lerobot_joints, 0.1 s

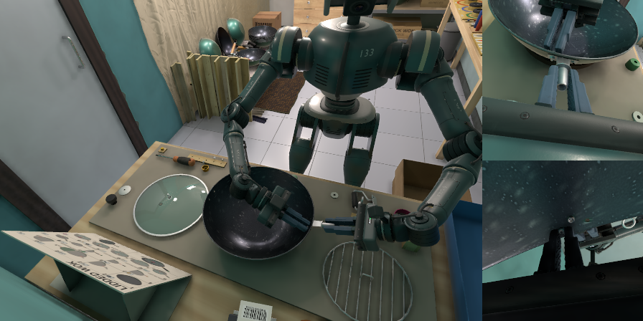R joints 60 22 -66 57 -47 53 -75, 599 2 99, 12 94 -31, -98 17 14, 7. L joints 62 29 -64 59 -53 66 -82, 581 68 106, 1 -91 -42, -100 -1 -1, 14. Torso joints 349. Base. Camera 1004 55 748, -63 -35 -69, -40 91 -10
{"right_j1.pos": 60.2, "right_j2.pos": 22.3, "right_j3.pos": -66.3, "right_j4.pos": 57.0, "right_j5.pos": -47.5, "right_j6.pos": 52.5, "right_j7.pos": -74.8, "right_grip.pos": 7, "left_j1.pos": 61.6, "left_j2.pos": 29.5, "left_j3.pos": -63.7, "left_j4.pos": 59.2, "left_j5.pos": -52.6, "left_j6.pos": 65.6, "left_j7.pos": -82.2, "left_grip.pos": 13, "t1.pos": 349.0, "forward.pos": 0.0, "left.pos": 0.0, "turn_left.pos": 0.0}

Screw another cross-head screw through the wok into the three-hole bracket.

{"right_j1.pos": 62.5, "right_j2.pos": 25.2, "right_j3.pos": -73.1, "right_j4.pos": 62.6, "right_j5.pos": -44.3, "right_j6.pos": 43.3, "right_j7.pos": -48.3, "right_grip.pos": 5, "left_j1.pos": 61.6, "left_j2.pos": 29.1, "left_j3.pos": -63.8, "left_j4.pos": 58.8, "left_j5.pos": -52.6, "left_j6.pos": 66.0, "left_j7.pos": -82.4, "left_grip.pos": 0, "t1.pos": 349.1, "forward.pos": 0.0, "left.pos": -0.1, "turn_left.pos": 0.0}
